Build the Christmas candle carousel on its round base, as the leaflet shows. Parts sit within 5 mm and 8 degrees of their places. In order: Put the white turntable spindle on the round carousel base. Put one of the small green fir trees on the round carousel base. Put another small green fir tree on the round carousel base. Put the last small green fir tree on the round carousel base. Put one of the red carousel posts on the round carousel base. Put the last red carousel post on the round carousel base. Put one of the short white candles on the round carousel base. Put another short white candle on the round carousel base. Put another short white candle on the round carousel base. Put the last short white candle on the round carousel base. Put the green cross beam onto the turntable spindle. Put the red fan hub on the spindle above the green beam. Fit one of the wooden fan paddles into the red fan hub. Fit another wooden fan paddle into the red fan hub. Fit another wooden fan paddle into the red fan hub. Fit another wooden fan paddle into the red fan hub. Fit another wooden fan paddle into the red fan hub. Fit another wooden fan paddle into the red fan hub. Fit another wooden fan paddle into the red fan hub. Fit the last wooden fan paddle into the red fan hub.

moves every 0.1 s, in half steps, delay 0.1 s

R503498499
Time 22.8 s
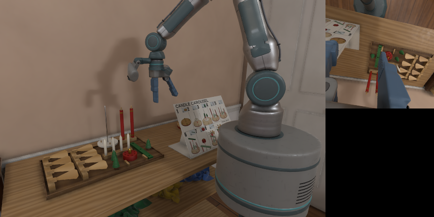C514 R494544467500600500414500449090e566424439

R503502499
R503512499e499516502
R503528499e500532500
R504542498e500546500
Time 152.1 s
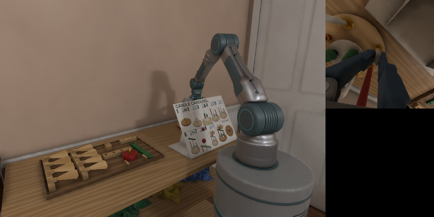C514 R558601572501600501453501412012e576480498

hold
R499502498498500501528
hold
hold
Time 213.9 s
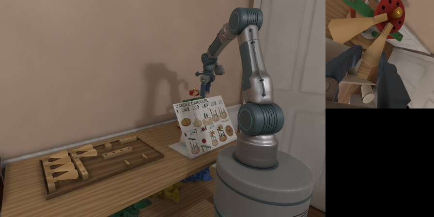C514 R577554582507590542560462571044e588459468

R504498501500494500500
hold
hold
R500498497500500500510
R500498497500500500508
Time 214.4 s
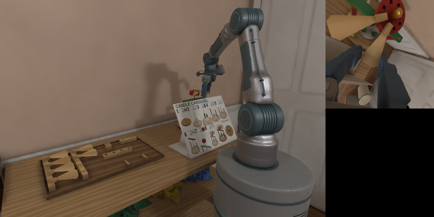C514 R578554582506590542558463572044e588459468

hold
hold
R500492497
R500472500
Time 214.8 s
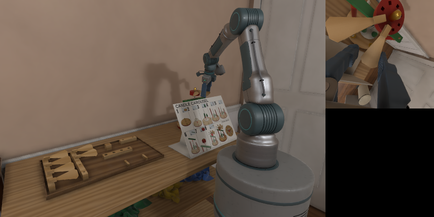C514 R578554582506591542558463572053e588459468

R500448500500498500500
R491420495
R479408485500494500500
R446432467500486500500
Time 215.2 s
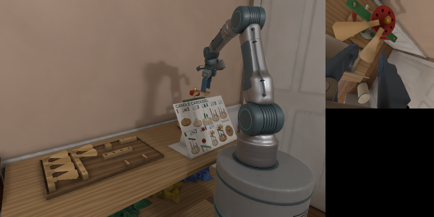C514 R577540582505591542557463573053e588457464

R415474449500478500500
R398512439500476500500
R398530438500474500500
R402538438498474501500
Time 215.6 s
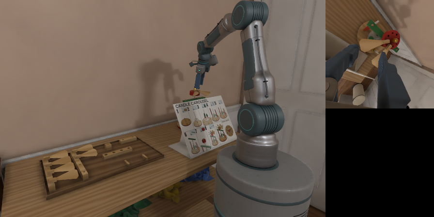C514 R559540571499590543544462581053e586455457

R401540439498474501500
R400538439498474501500
R399540437498474501500
R400538438499474503500
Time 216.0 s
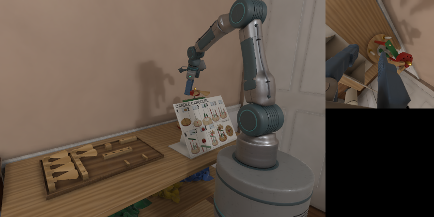C514 R538548560492591541529463588053e582455454

R401540437499474503500
R403540437499474503500
R402540439498474501500
R402538440498474501500
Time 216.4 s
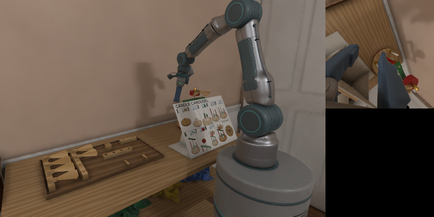C514 R519556548484591539513463592053e577455453

R402540438499474502500
R401540439499476502500
R403540439498474502500
R402540440498474500500
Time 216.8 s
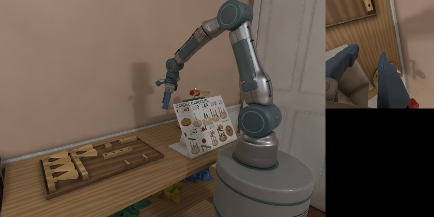C514 R498565536478591535497464593053e569457455

R403540439498474502500
R403538439500474502500
R403538439500474502500
R402538439498474502500
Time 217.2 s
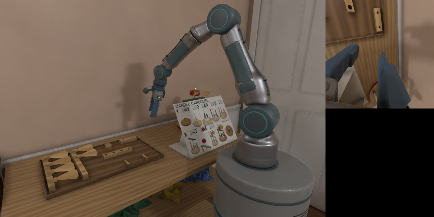C514 R479573524472591530480464591053e559461456

R403540438498474502500
R403538440500474502500
R405538441500474502500
R404538440498474502500
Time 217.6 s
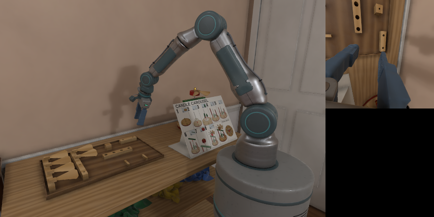C514 R459581512468591524465464586053e546467457

R406540440498476501500
R404538438499476502500
R405538440499474502500
R405538442499474502500
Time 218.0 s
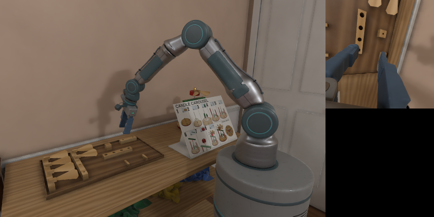C514 R439589500464592518450465579053e533476456

R405540443499474502500
R405538440499474502500
R405538441499474502500
R408536444499476502500
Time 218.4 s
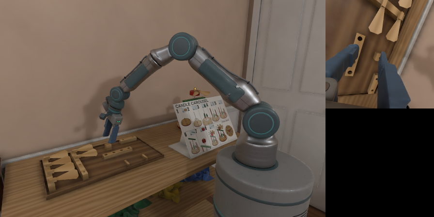C514 R419598488462592511437466569053e520488454

R415534447499478502500
R435524457499482502500
R456516471500488503500
R478506486500494503500
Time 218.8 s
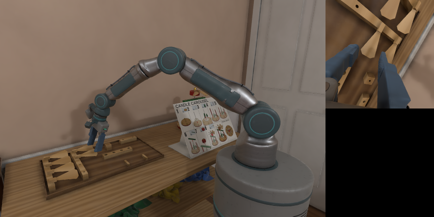C514 R405604479461592506428466561053e511499452

hold
hold
hold
hold
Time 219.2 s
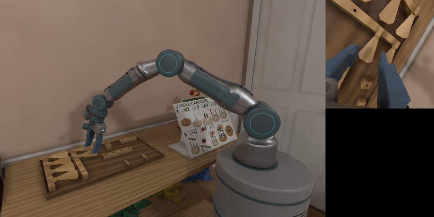C514 R404604479460592505428465560053e510500452

hold
R506496503
hold
hold
R503496500
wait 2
R506518500
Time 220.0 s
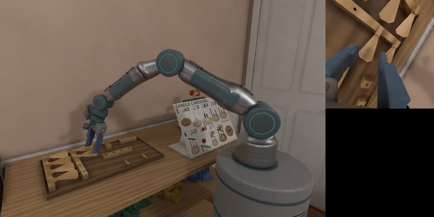C514 R404604479460592505428465560053e510500452

R508538500
R508546500
R506530497501498501500
R506516497
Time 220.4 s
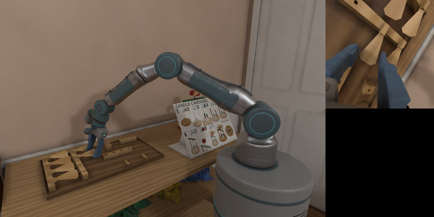C514 R405612479460592505428465560053e509503453

hold
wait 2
R503496500500500500460
R503496500500500500460
R503496500500500500460
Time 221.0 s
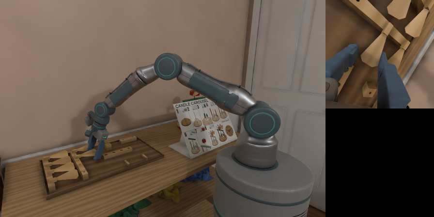C514 R405613479460592505428465559053e508503453

R501496499500500500460
R501496499500500500490
R501496499500500500490
R501482499499502501490
